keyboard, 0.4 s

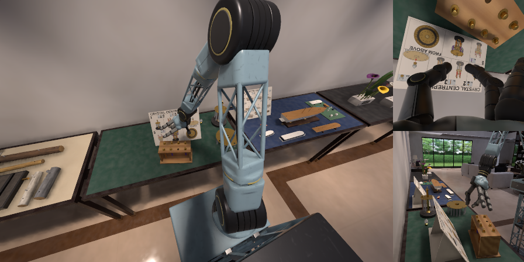R -128 699 668, -28 88 38, -86 -6 -51, 29, tips 0 -28 176, 30 124 157, 0 25 178, -30 124 157. Base. Head -22 48. Camera 963, 0 74 67, 100 0 0

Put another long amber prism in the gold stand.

> a55 f12 s57 q5 l1
